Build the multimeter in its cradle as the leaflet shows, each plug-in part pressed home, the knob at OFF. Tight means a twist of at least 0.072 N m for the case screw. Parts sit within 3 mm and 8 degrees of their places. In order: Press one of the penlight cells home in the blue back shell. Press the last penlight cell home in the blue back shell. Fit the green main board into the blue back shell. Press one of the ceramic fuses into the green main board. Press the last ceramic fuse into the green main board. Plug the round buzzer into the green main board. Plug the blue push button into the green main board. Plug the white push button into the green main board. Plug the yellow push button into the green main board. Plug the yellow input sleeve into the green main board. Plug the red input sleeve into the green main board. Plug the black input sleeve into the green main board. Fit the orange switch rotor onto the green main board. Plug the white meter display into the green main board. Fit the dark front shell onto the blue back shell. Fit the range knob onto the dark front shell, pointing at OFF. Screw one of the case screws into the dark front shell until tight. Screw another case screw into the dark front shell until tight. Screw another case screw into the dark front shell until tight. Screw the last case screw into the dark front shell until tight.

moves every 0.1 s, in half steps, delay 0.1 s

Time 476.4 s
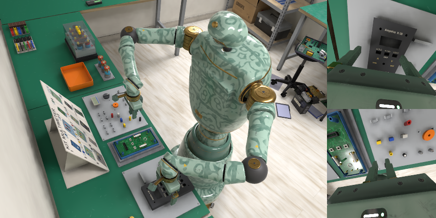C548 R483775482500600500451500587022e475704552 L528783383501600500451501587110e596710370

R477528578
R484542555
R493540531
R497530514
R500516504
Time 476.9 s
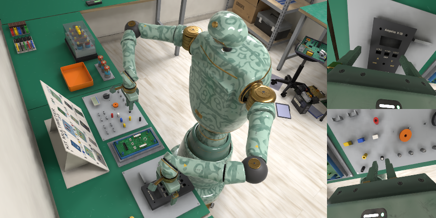C548 R478783500500600500451500587022e478708570 L528783383501600500451501587110e596710370

hold
hold
hold
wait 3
R502512498
R502524498
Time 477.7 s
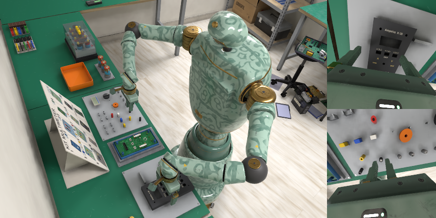C548 R478785501500600500451499587022e478709570 L528783383501600500451501587110e596710370

R502526500
R500522500498502500500
hold
R502504500
hold
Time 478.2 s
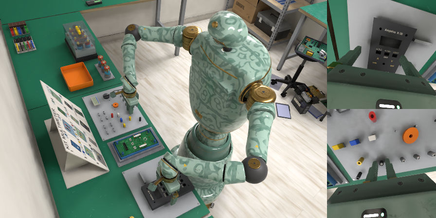C548 R478791500500600500452500588022e478712569 L528783383501600500451501587110e596710370

R500498500500500500478
R500498500
hold
hold
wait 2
R502484500
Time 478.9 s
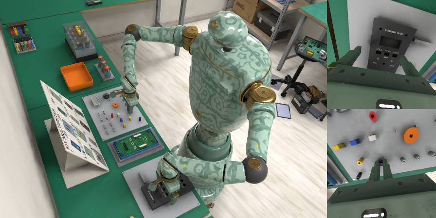C548 R478791500500600500452500588010e478712569 L528783383501600500451501587110e596710370

R502468498
R505448490
R513436477
R523438452
R534452431
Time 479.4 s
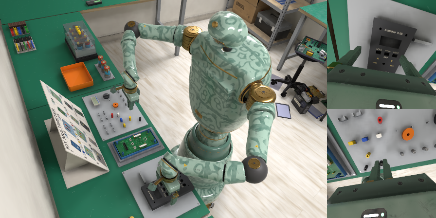C548 R480779497500600499452500588010e477707568 L528783383501600500451501587110e596710370

R541472416
R546490410
R546498408
R544500408
R544502408
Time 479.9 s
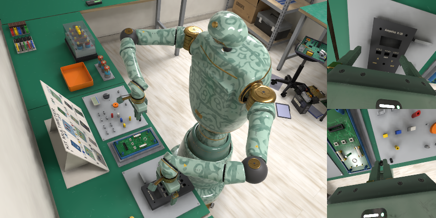C548 R491774473500600500452500588010e475703544 L528783383501600500451501587110e596710370

R544506410
R538520426
R528532445
R516532467
R505528487
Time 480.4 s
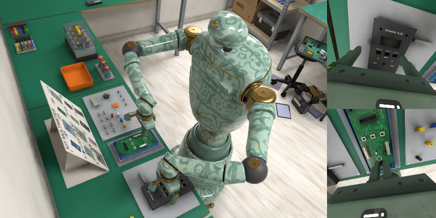C548 R501779453500600500452500588010e480706521 L528784382501600500451501587110e596710370

R500516498
R500506502500498500500
R500500502
hold
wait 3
R502508500
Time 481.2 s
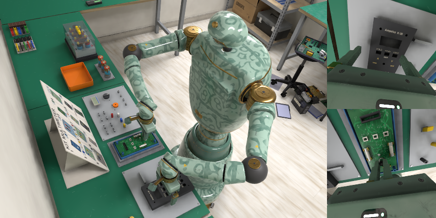C548 R501782452500600500451500587010e481709519 L528783383501600500451501587110e596710370

R502516502500502500500
R502518502
R502514500
R502512500
R502514500
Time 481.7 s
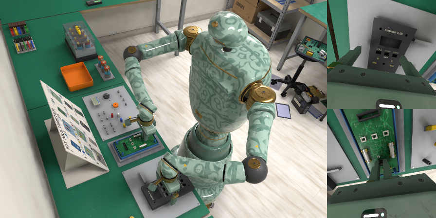C548 R501785453500600500452500588010e481711519 L528783383501600500451501587110e596710370

hold
hold
R500518502
R500522502
hold
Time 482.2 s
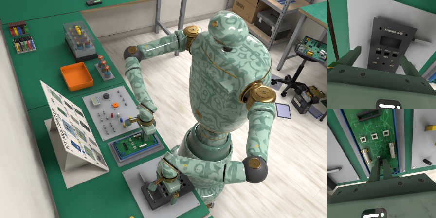C548 R501786453500600500452500588011e481711519 L528783383501600500451501587110e596710370

R502520500
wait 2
R502510500
R502502500
R502500500
R502500500500500500510
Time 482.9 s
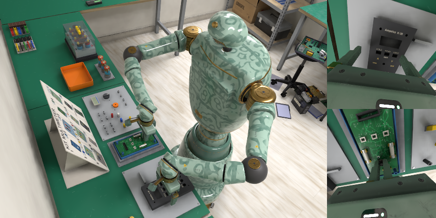C548 R501786453500600500452500588011e481711519 L528784383501600500451501587110e596710370

R502498500500500500506
hold
R500498500
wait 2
R500484502500498500500
R495468506500492500500
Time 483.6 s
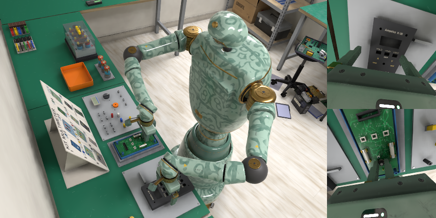C548 R501786452500600500452500588017e481711519 L528783383501600500451501587110e596710370

R480456520500472500500
R462454538500448500503
R446466551500426500500
R437484560500412500500
R435496563500408500500
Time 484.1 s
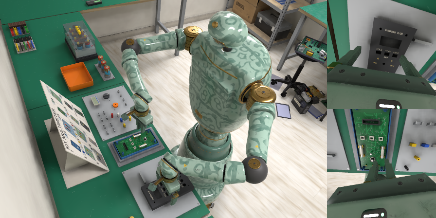C548 R493776460500600500424500565020e477707529 L528783383501600500451501587110e596710370

R433500563502406500500
R435502561502406502500
R437506560500408502500
R444520554500418500500
R453530545502434500500
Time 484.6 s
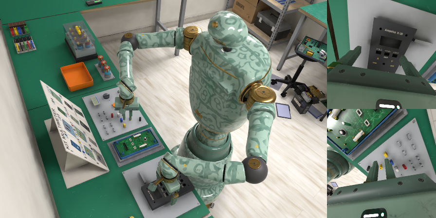C548 R476776476500600499401500483020e475712548 L528783383501600500451501587110e596710370

R471532527502460502500
R487528513500480502500
R498516504
hold
R502500500
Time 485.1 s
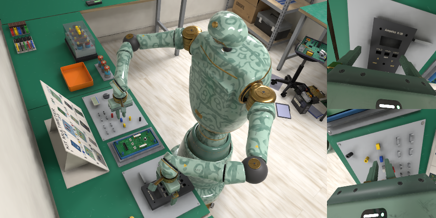C548 R469783483500600500413500451020e477718554 L528783383501600500451501587110e596710370

hold
hold
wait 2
R500510500
R500522500
R502526500
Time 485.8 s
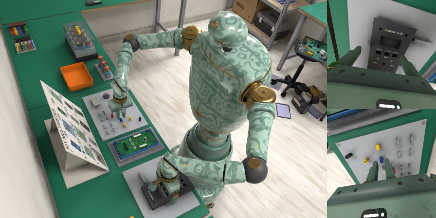C548 R469785483500600500413500451020e477718554 L528783383501600500451501587110e596710370

R502522500
R500512500
hold
hold
R502498500500500500480
hold
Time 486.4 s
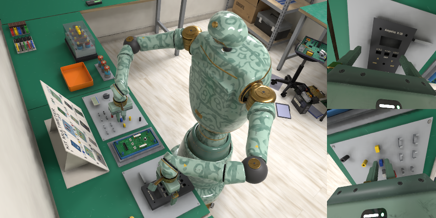C548 R469789483500600500413500451020e477721554 L528783383501600500451501587110e596710370

hold
hold
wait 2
R502486500
R502470498
R505452492
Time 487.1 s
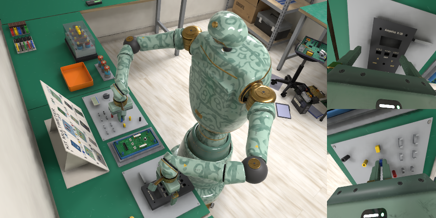C548 R469788483500600500413500451008e477720554 L528784383501600500451501587110e596710370

R510440481
R521440458
R531448437
R536468423
R541488416
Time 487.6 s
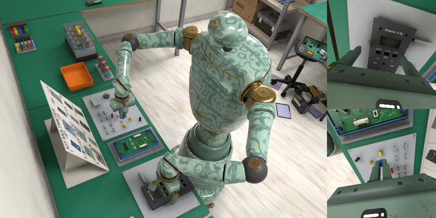C548 R473774474500600500413500451008e476713546 L528783383501600500451501587110e596710370

R543498414
R542498412500500500500
R542502412
R541508418
R534518431
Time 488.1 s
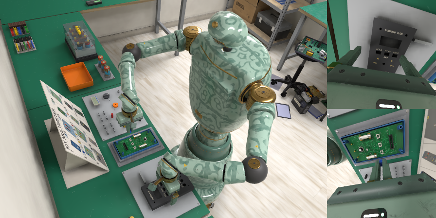C548 R484772451500600501413501451008e480712522 L528783383501600500451501587110e596710370

R526528448
R515530471
R505526489
R500514498
hold
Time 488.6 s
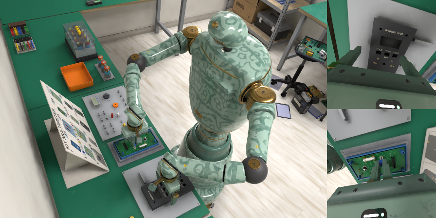C548 R489779439500600501413500451008e486716510 L528784383501600500451501587110e596710370

hold
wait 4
R502508502
R502516502
R502516502
R500512500
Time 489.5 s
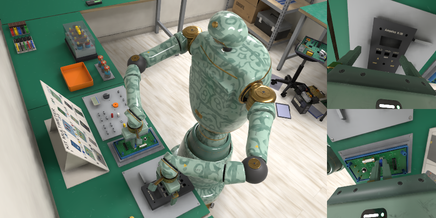C548 R490781439500600501413500451008e487718510 L528783383501600500451501587110e596710370

R500512500
R502512500
R502512500
hold
hold
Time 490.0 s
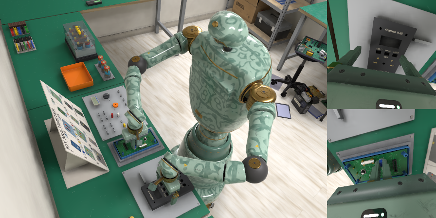C548 R489783439500600500413500451008e487719510 L528783383501600500451501587110e596710370

R502504502
R502500502
R502498500
R502498500500500500510
R500498500500500500506
hold
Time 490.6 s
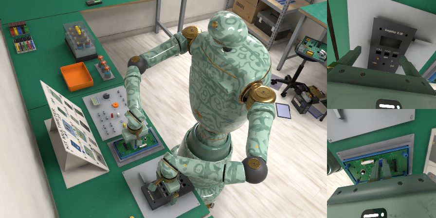C548 R490783439500600500413500451018e487719510 L528783383501600500451501587110e596710370

hold
hold
hold
R502484502
R500466504
R492452515
